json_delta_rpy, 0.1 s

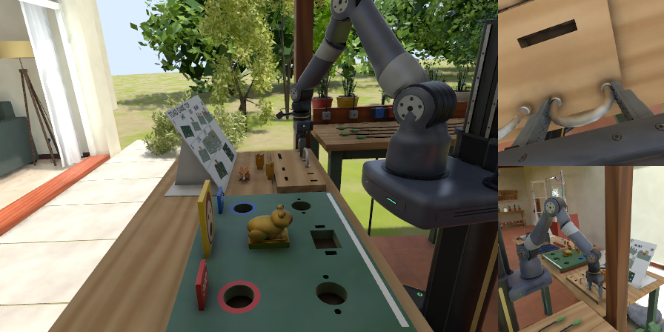R 247 -416 44, 0 0 -100, -15 -99 0, 81. Base. Camera 599 677 393, -12 -93 -34, -99 14 -5

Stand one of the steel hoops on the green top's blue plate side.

{"arm": {"position": {"x": 0.0, "y": 0.1, "z": 4.9}, "grip": 0.65}}
